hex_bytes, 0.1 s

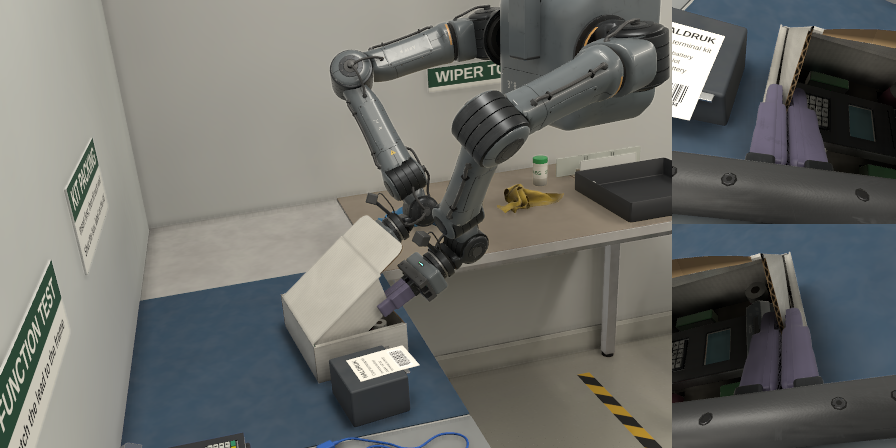R -43 671 1460, -86 44 -28, -28 6 96, 6. L 28 674 1253, -84 45 -31, -37 -6 93, 6. Base. Camera 797, -4 37 93, 100 10 0

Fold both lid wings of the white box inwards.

7E98018097F9829803EA27EA8007FC800800800EAD800800800
